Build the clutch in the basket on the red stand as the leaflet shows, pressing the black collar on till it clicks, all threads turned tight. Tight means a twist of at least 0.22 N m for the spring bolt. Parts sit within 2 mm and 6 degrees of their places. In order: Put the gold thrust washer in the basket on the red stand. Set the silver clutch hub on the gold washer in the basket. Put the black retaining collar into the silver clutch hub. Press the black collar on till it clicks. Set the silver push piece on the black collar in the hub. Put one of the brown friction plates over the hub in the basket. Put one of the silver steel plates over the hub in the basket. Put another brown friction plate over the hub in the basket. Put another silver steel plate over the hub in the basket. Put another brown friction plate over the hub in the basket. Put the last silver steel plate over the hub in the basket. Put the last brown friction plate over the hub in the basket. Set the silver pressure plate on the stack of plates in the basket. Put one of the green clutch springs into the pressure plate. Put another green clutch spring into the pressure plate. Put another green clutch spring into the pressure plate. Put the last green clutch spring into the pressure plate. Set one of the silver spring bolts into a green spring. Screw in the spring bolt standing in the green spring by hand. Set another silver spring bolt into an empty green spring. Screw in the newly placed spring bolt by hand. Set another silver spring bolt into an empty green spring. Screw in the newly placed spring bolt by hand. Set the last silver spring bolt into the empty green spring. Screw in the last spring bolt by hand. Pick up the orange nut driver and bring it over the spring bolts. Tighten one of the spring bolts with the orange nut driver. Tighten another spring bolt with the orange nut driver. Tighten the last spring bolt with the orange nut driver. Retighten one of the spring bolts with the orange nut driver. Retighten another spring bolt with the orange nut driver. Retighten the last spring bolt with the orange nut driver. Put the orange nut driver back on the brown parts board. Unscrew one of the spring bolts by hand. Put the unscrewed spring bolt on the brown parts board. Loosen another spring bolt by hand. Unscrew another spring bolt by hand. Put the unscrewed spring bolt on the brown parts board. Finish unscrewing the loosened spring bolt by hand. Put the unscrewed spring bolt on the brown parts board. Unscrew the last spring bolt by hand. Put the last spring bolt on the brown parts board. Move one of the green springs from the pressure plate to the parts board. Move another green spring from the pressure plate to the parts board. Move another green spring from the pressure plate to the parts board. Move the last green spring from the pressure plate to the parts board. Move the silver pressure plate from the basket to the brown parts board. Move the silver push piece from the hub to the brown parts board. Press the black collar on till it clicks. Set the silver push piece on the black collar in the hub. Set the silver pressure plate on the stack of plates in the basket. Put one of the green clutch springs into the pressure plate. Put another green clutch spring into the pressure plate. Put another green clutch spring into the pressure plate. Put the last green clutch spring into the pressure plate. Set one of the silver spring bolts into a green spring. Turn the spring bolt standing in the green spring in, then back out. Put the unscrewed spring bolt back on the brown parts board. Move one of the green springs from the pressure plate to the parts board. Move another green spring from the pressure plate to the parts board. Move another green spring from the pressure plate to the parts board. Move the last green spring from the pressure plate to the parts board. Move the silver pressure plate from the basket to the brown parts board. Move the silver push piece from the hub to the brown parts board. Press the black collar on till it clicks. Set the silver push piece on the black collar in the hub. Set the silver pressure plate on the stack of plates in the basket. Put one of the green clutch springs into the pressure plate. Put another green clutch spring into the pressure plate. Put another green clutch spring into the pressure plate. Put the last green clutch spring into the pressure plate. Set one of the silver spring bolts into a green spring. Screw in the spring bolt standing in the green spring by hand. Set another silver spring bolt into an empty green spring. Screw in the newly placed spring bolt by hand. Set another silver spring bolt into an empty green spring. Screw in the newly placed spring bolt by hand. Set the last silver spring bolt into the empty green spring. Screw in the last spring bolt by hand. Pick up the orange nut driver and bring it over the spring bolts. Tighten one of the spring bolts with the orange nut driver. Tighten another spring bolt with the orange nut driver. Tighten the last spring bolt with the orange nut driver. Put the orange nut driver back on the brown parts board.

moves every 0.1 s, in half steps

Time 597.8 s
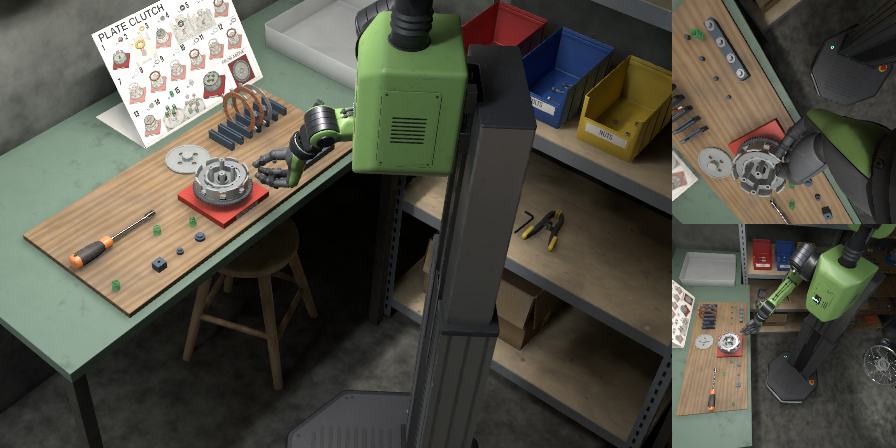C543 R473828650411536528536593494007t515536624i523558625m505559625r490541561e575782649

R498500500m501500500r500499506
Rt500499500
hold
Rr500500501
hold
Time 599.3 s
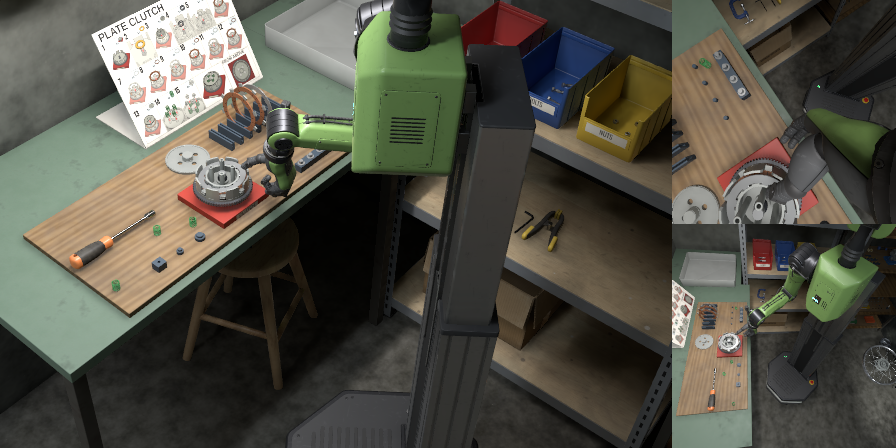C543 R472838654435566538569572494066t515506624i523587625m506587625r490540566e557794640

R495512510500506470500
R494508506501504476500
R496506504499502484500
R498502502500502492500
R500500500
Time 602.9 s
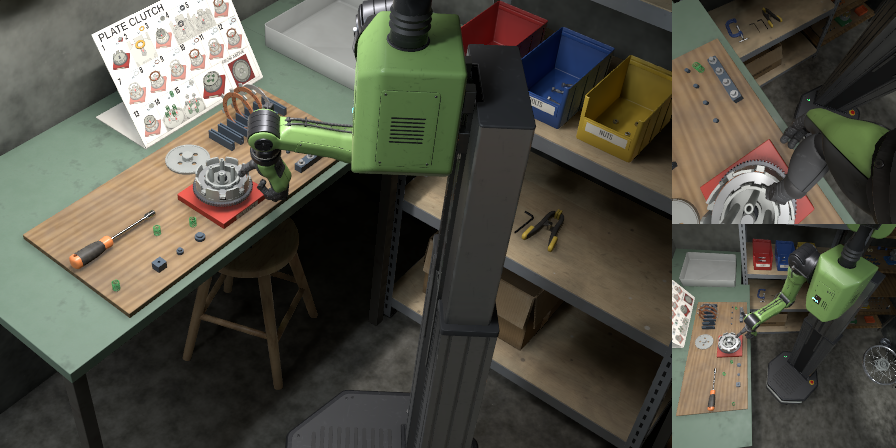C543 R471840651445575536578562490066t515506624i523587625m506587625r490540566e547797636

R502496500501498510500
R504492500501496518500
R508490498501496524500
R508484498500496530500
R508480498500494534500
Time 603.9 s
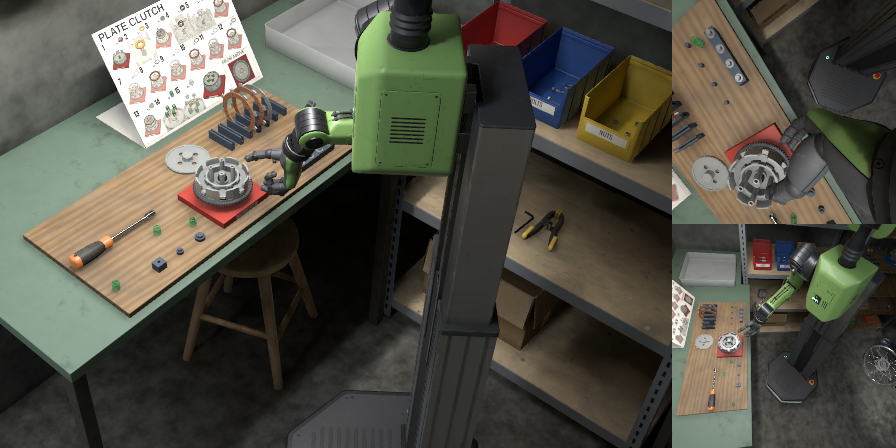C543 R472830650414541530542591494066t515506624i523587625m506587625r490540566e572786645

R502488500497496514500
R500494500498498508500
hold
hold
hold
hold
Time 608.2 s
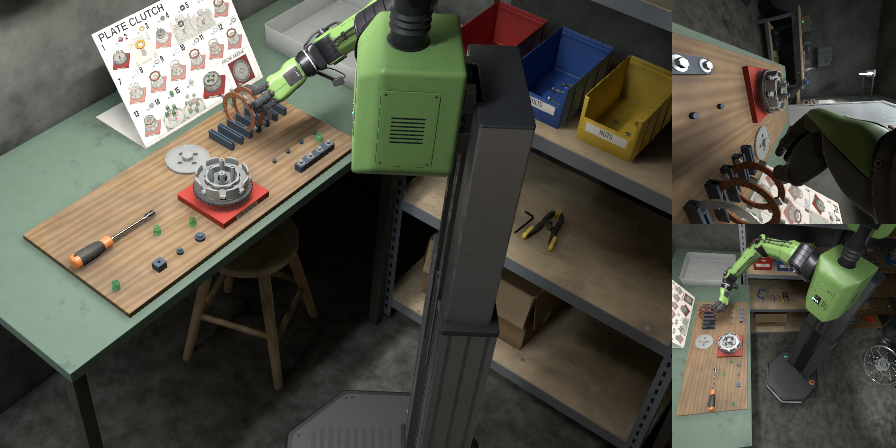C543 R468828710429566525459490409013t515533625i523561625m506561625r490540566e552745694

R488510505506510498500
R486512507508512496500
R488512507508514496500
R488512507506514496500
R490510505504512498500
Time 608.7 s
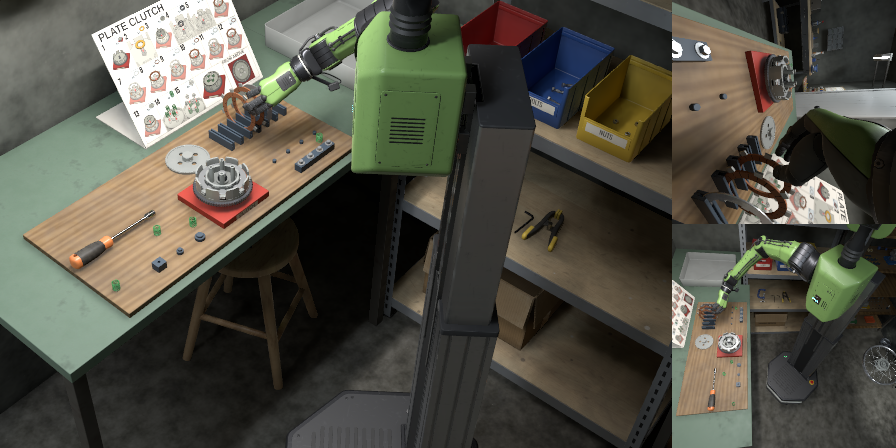C543 R465831712435567536449496414013t515533625i523561625m506561625r490540566e553747693

R490508503504512498500
R492508502504512498500
R492506502502510498500
R494506502502510498500
R494506502502508498500
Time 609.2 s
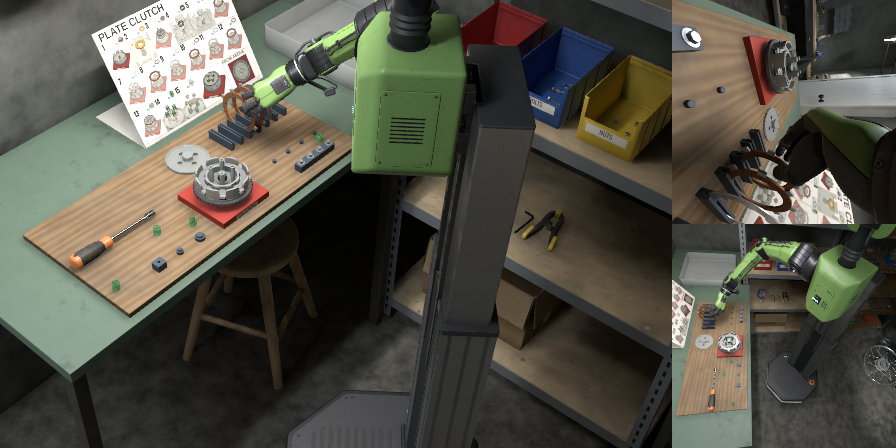C543 R463833713440567544441500419013t515533625i523561625m506561625r490540566e553749692

R496504502502506500500
hold
hold
hold
Rt500506500i500495500m500495500
hold
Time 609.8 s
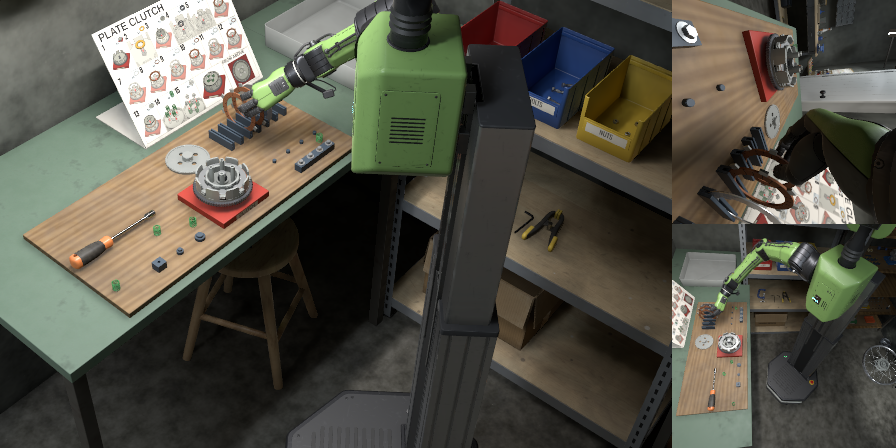C543 R463834714441567546439500421008t515535625i524558626m506559626r490540566e553750692

Rt500506500i500494500m500494500
Rt500505500i500494500m500494500
Rt500505500i500494500m500494500
Rt500505498i499497499m500498499
Rt502514494i498495496m499496496r500500498
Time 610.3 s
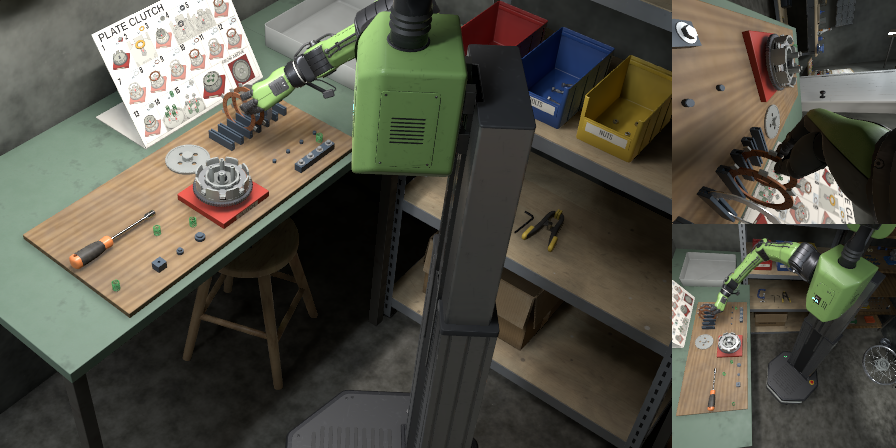C543 R463833714441567546439500421000t515538625i524553626m506553626r490540566e553750692

Rt503521490i497491495m499493494r500500497
R500496500498500498500t503522490m499492495
R498490500496502496500t502520491i498489495m500490495r500500497
R496486502496502494500t502519492i498488495m500490496r500500497
R496484502494502492500
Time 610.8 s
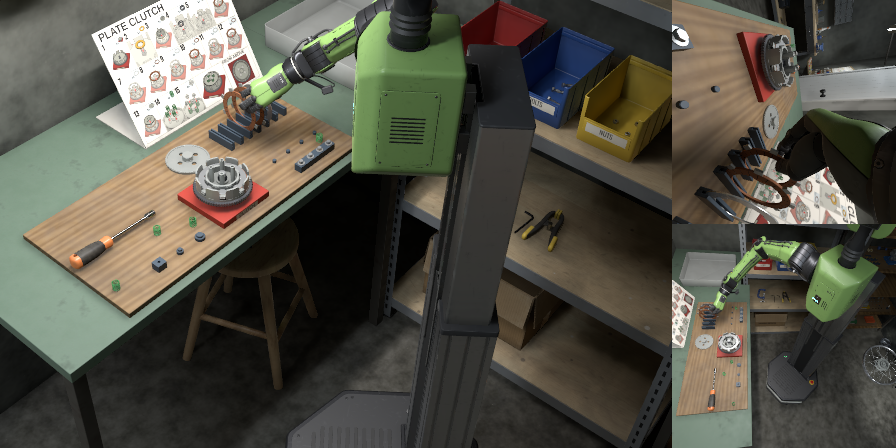C543 R463832714444570544438500421000t515541624i524554625m507554625r490540561e552747693

R496484502493502490500r500500497
R496484502493504490500
R494480502491502490500
R494476504489502489500r500501498
R492470506489502487500
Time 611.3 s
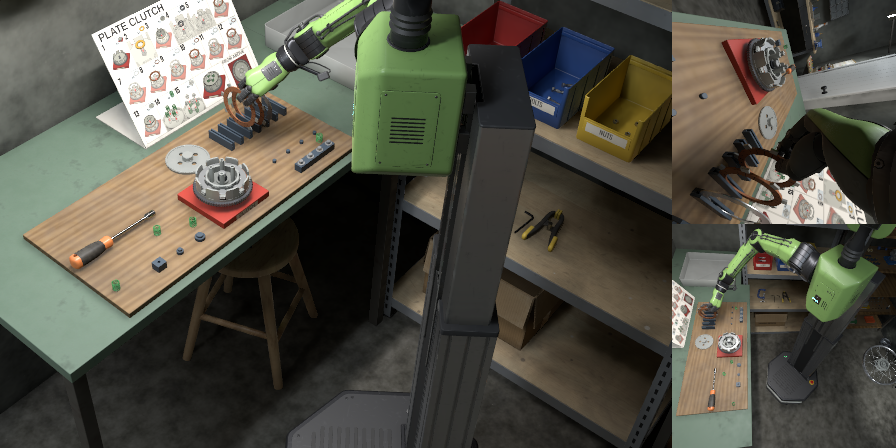C543 R462827715451578540436500423000t515541624i524554625m507553625r490541557e548738697

R488466509487500483500
R488462509485498483500r500501499
R490464509483500481500
R492466506485500481500
R492468504485496481500m498490495r500501499
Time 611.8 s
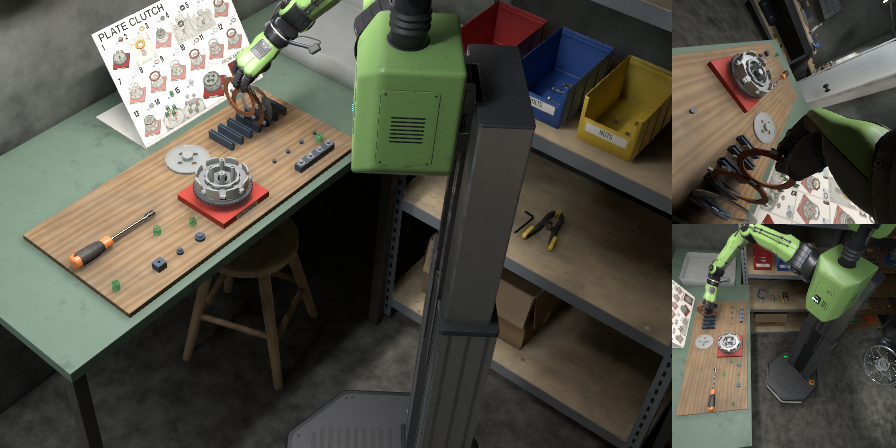C543 R460819717465589528437500422000t515541624i524553625m507554625r490542556e536724701

R498474502491488488500
R504484498502476498500
R510492495508468506500
R514496493511464509500
R516498493511464513500
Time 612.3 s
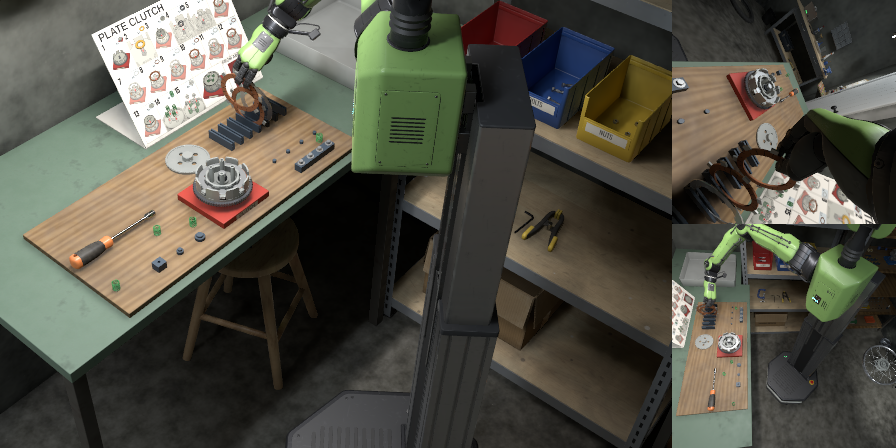C543 R461815715458588522457502410000t515541624i524554625m506554625r490543555e531720701

R516500491511466515500
R515502489511466517500
R515504487511468519500
R515506485513468521500
R515508485513470521500
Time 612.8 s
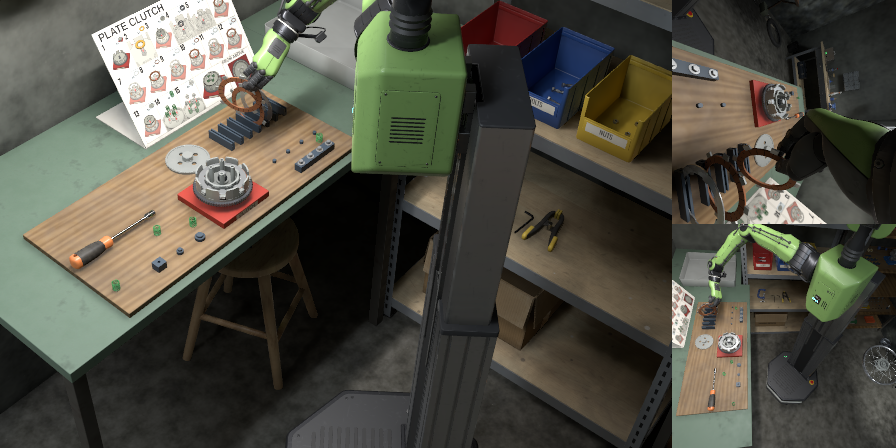C543 R464816712438577515485507401000t515541624i524554625m506554625r490543555e535723701

R517510485515472523500
R517512485515472523500
R517514483517474523500
R517516483519476525500
R515520483521478525500
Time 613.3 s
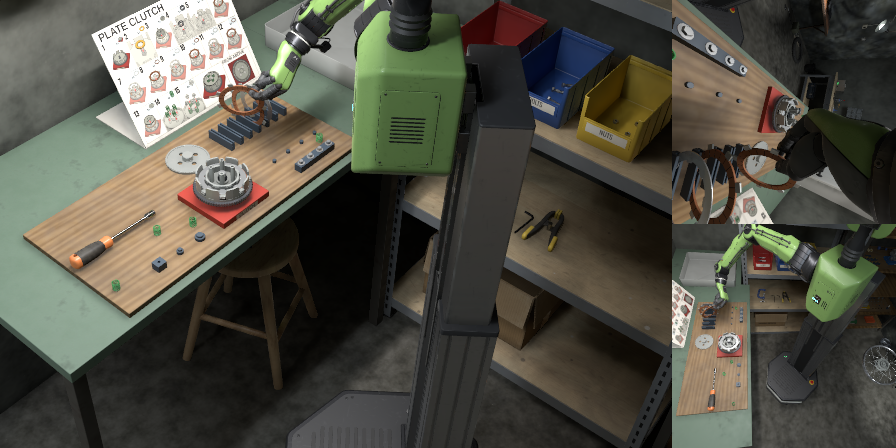C543 R468819708420560509505522402000t515541624i524554625m506554625r490543555e541727700

R515520481523478525500
R513520477525480525500
R511522475525482525500
R508522471527482523500
R508522469529484522500
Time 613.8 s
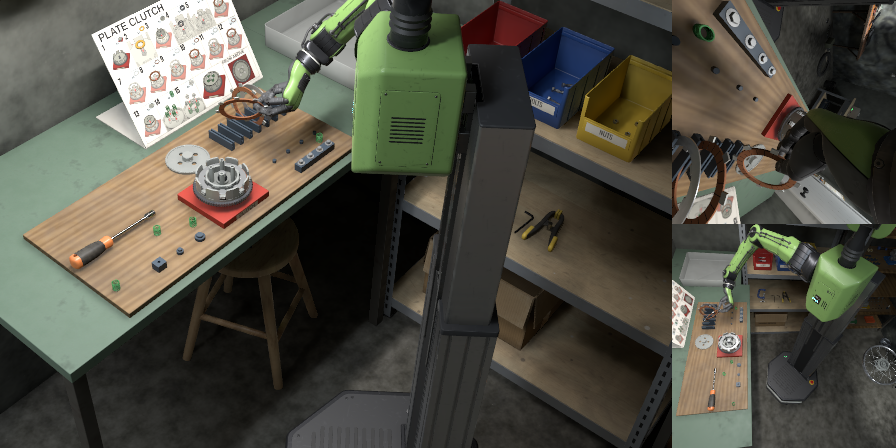C543 R470824702408540506514545412000t515541624i524554625m506554625r490543555e548733699

R506522466529486522500
R504522464529486522500
R502520462533488520500
R502520462535490518500
R500518458535490516500
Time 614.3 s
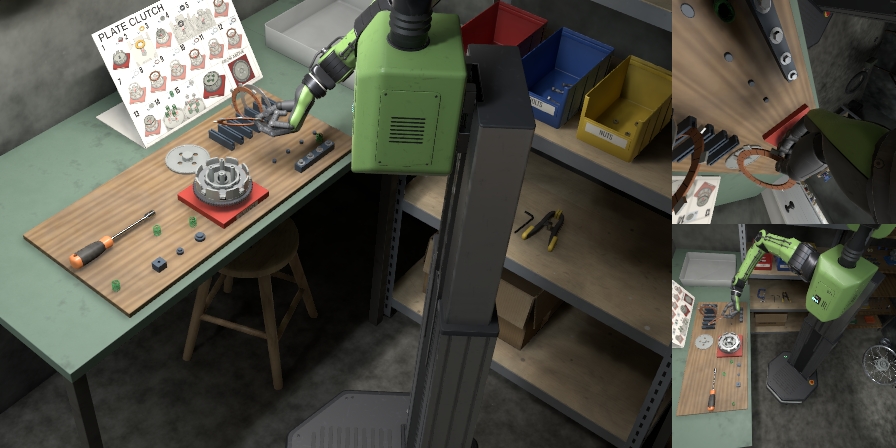C543 R471829692402520505511571430000t515541624i524554625m506554625r490543555e556740695

R497516454535492512500
R495512452537494510500
R493508448539494508500
R491506444540496506500
R489502441540500504500
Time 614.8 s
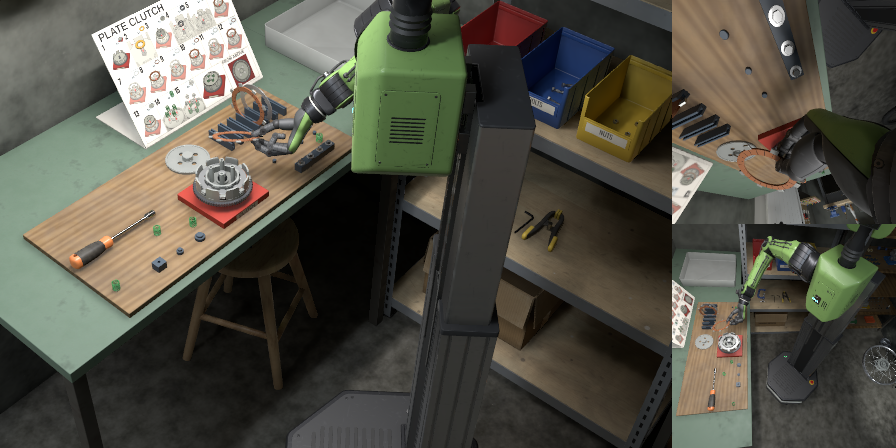C543 R469831679401511505508591459000t515541624i524554625m506554625r490543555e564748689

R487496439538504502500
R484490437538508498500
R482484433538510494500
R480482429535514488500
R480484431531514482500
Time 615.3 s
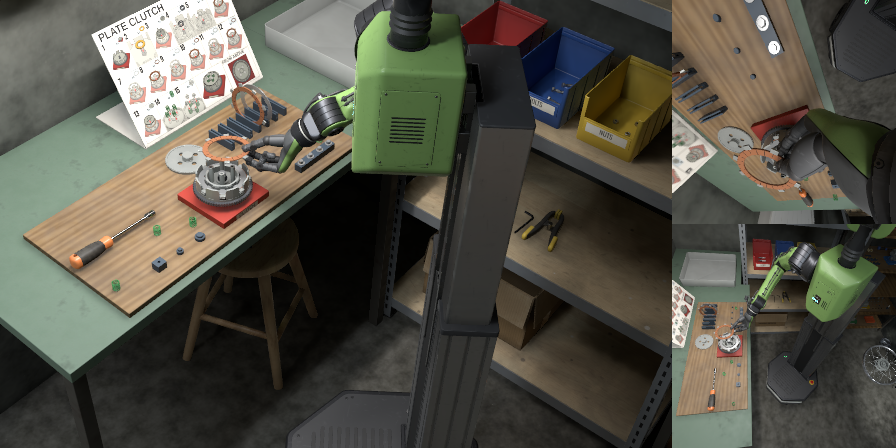C543 R464828663402512517511599489000t515541624i524554625m506553625r490543555e572767672

R482486437525512477500
R489492451515508475500
R496498468509506479500
R501500484503502488500
hold
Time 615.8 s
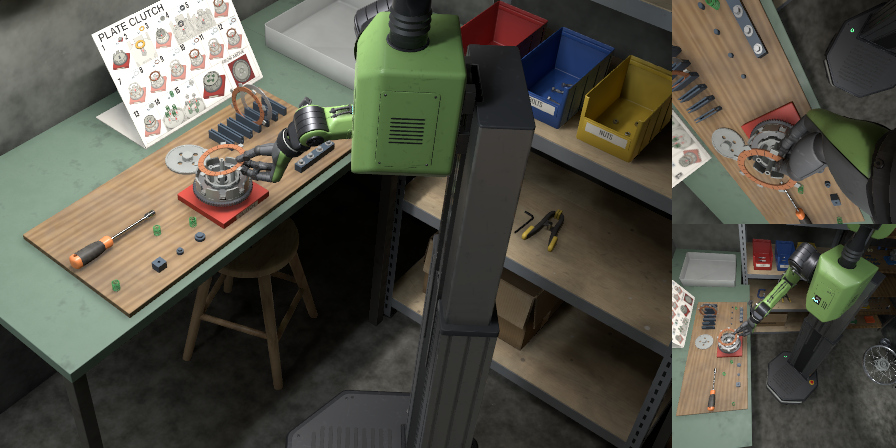C543 R463827654406526524526596499000t515541624i524554625m506553625r490543555e570783652

hold
Rt503519493m499490494
hold
hold
R498506500502498498500
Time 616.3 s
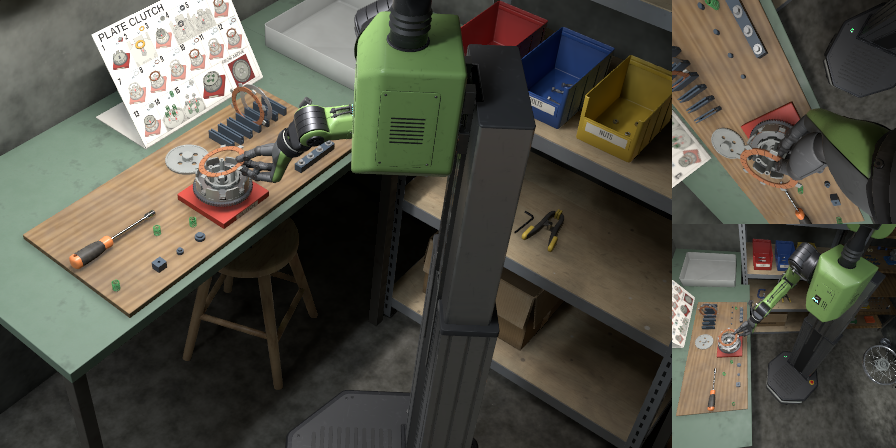C543 R463827654406526524526596499000t515541624i524554625m505553625r490543555e570783652

R498512502504496498500
R496514502506492496500
R496516502508492496500
R496518502506492496500
R498520502504494498500
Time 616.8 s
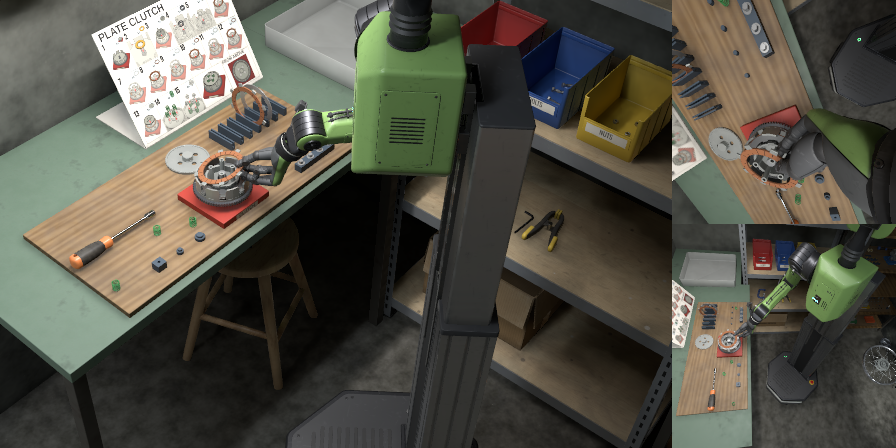C543 R462831654406528520529595505000t515541624i524554625m505553625r490543555e569785651

R498518500
R500516500500500498500t502520492i497488495m501492496
Rm501495497
Rt500517494i498491497m500498499
Rt500506498i500498499m499500499
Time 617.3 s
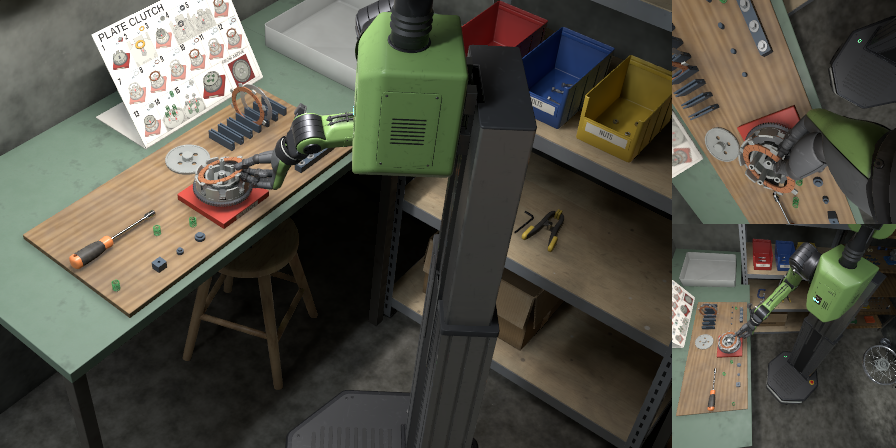C543 R462833653406528519530595506000t516538625i523553625m506548623r490543555e569786649

Rt499500500i501502500m499502500
Rt500499499i501503500m500504500
Rt499499499i500504500m500507501
Rt499499499i500504500m500509502
Rm500510503
